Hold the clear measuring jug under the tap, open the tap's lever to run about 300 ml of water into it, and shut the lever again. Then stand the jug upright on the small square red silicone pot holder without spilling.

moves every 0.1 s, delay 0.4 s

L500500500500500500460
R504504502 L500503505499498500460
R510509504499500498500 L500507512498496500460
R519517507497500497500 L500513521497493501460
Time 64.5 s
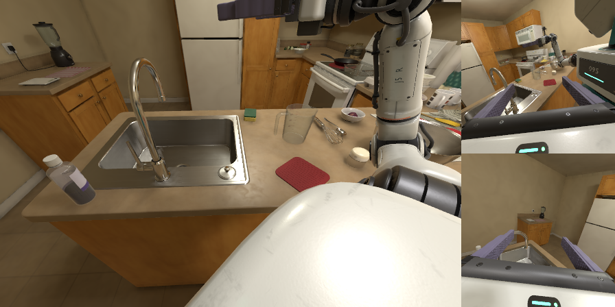C540 R505501367420509559559501580128e594562325 L429526263573512567567503426128e399580181

R527525511496501496500 L499518529496490501460
R533531514496501495500 L498523536494488501463
R537534515496501494500 L497527542493486501500
R538535515495501494500 L498528544493485501500
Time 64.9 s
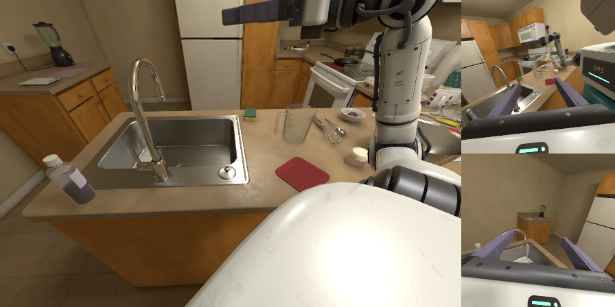C540 R508504368420511559559500580128e594564325 L429528267571513570570501429081e399580181

R539535515495501494500 L498528544493485502500
R539536515495501493500 L497528543493484502500
R539536516495501493500 L497528543493484501500e504502520
R539535516495501494500 L497528543493484501500
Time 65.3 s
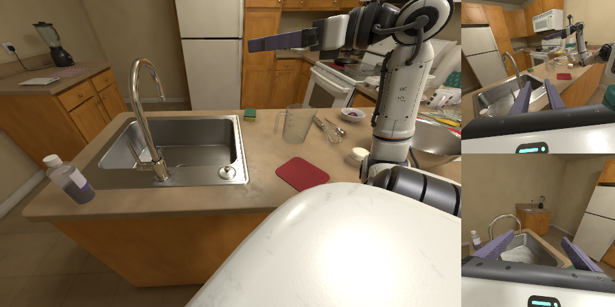C540 R523518375422520559560501580128e592575320 L428539284556521580582497443036e400582182

R539536515495501494500 L497528543493484502500
R539536515495501493500 L497527543493484502500
R539536515495501493500 L497528542492485501500
R539535515495501494500e514496487 L496528542492485501500
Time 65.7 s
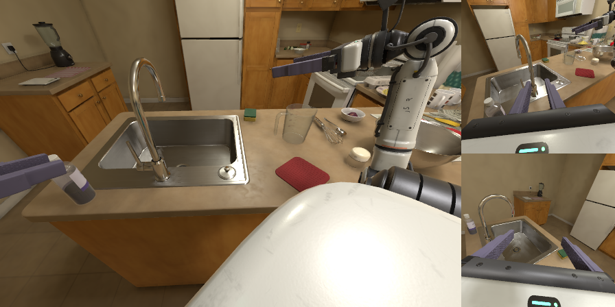C540 R540533382425531558561501579128e591581316 L426551303537531588593493463036e401582188

R539535515495502494500e518493485 L496529542493484501500
R539535515495502493500 L498526539494486502500
R539535515495501493500 L498523535495489501500
R539535515495501494500 L498518528497493501500
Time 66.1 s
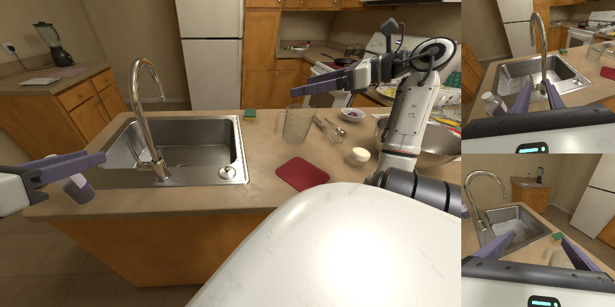C540 R557549388428542555561501579128e593583312 L425564321516542589599492486036e404582201

R539535515496501494500 L499513519
R535533515496502494500 L499507511500499500500
R527532515496502494500
R514527514
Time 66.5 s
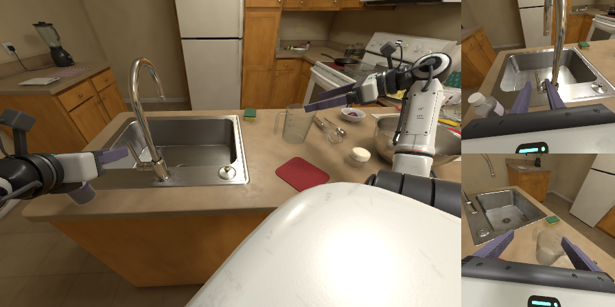C540 R574565395433553553562501578128e599580308 L424574337499549587600494504036e411581215

R500517512499501498500
R495509508
R496503503
L500500500
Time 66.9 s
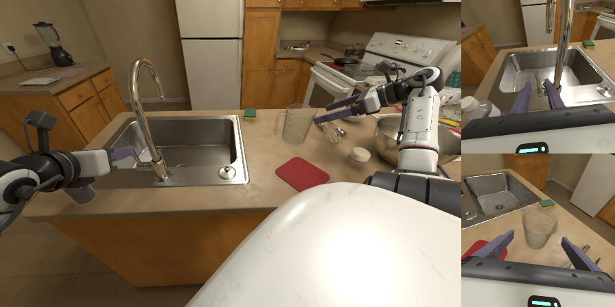C540 R587579402438561550563500577128e601576309 L424577342498550587600494506036e413581219

R500500500
hold
R497503502
R492507505
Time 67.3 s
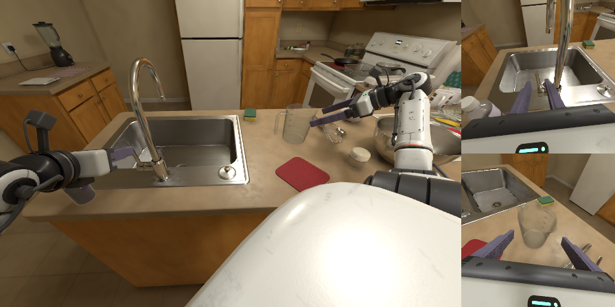C540 R586583404439562550564500577128e601576310 L424577342498550587600494506036e413581219

R485512509
R479518512
R477521515
R477521516
R481519515
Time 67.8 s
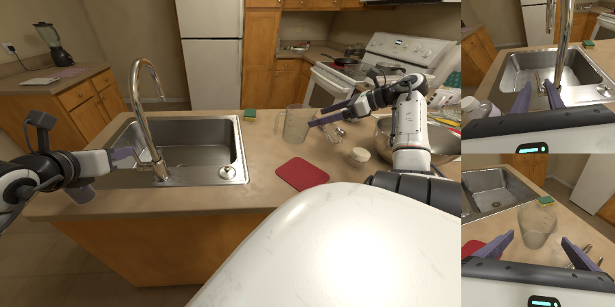C540 R585584405439562550564500577128e600577310 L424577342498550587600494506036e413581219

R486515512
R489511509
R491509507
R495506505
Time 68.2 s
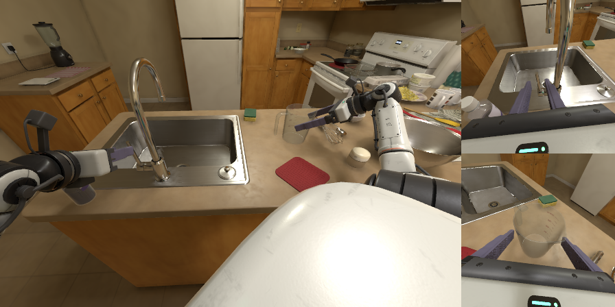C540 R575593412439562550564500577128e597579311 L424577342498550587600494506036e413581219

R498502502
hold
R500499500500500500460
R500500500500500500460
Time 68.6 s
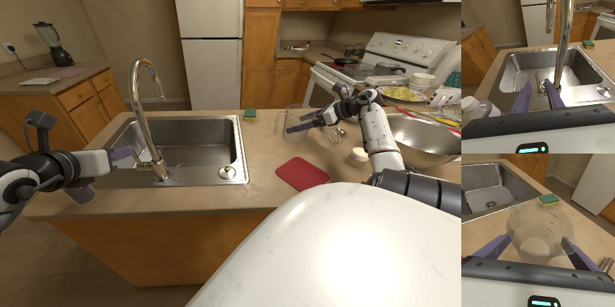C540 R569598416439562550564500577128e595580312 L424577342498550587600494506036e413581219

R500500500500500500460
hold
R500500499500500500460
R500500500500500500490
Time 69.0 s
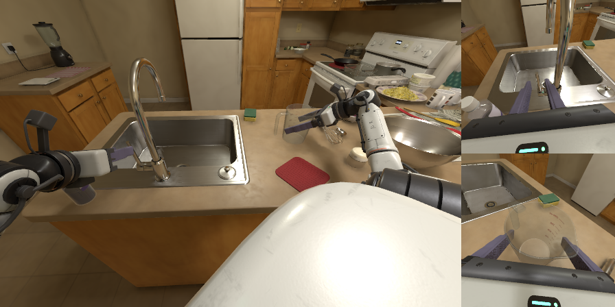C540 R569599417439562550564500577128e595580313 L424577342498550587600494506036e413581219

R500500500500500500490
R500500500500500500490
hold
hold
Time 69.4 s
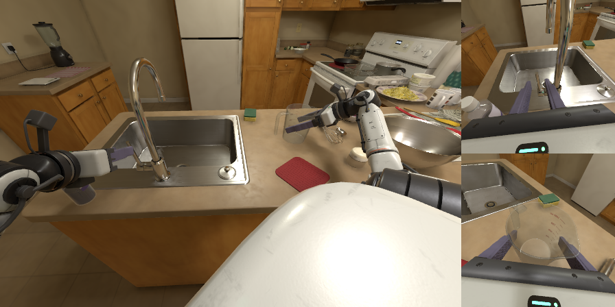C540 R569599416439562550564500577112e595580313 L424577342498550587600494506036e413581219

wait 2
R500492500
R498483499e499497504
R485479497
R471482494
R459490491
R452498490
R449501489500500501500
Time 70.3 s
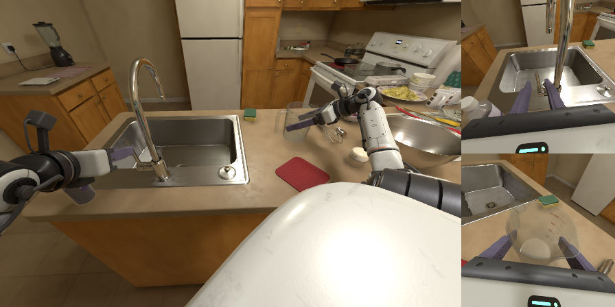C540 R568595416439562550564500577112e595580313 L424577342498550587600494506036e413581219

R448501489
R448501489
R449502490500500501500e490508502
R449501491e488507505
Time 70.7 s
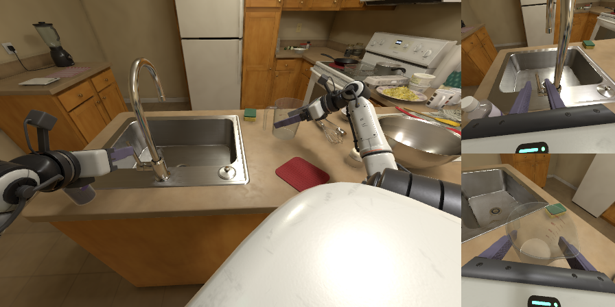C540 R552591413440562550564500577112e593583312 L424577342498550587600494506036e413581219

R448500492
R448500493500500500500
R448499494
R448499495
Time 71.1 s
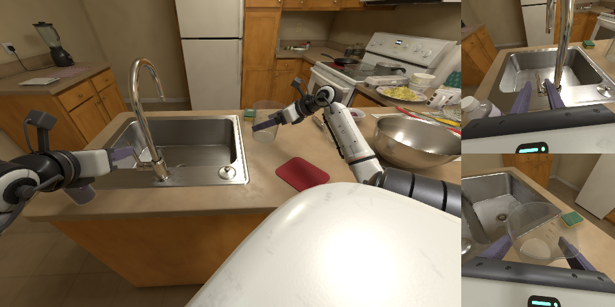C540 R529592408440562551565500576112e590587311 L424577342498550587600494506036e413581219

R448499496e477500517
R448499497
R448498499
R448498500
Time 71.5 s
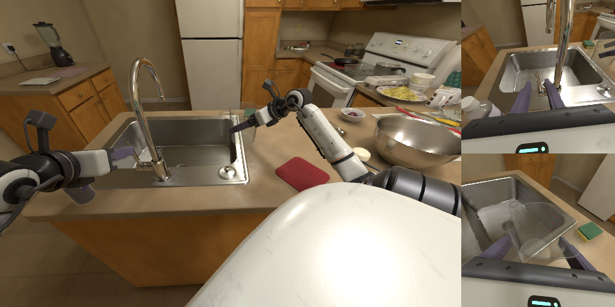C540 R506592404441562551565500576112e585587316 L424577342498550587600494506036e413581219

R448498500 L500501501
R448498500e455504511 L500503506
R448499501 L499506511
R447499502 L499510517
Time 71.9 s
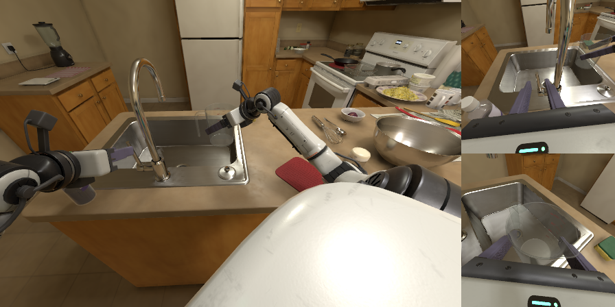C540 R483592403441562551565500576112e573586325 L424577342498550587600494506036e413581219

R448498502 L499512520
R452498501 L499511519
R459498501501499501500 L499508515
R469499501 L500507512
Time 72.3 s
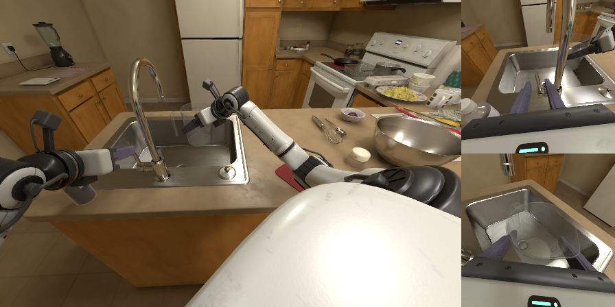C540 R460591403440562551565500576112e554587330 L423578344498550587600494506036e414581221

R480500501 L500506510
R490499500500500500500 L501503506
hold
hold
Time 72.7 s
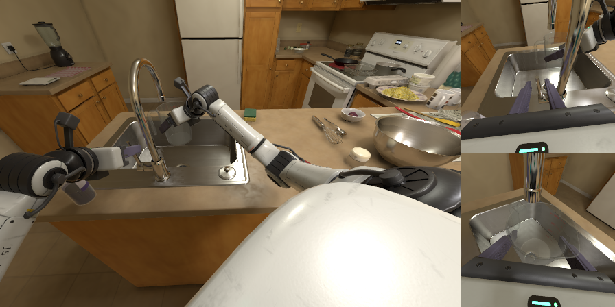C540 R439591403440562551565500576112e536584332 L423583352498550587600494506036e417580225

L500500499500500500464
hold
hold
R500500500 L500500500
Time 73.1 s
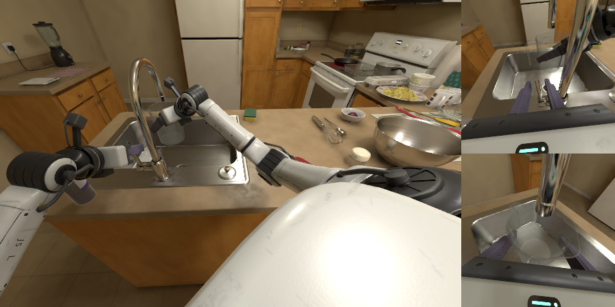C540 R433590403440561551564500576112e530582332 L423585355498550587600494506036e419579227

hold
hold
hold
hold
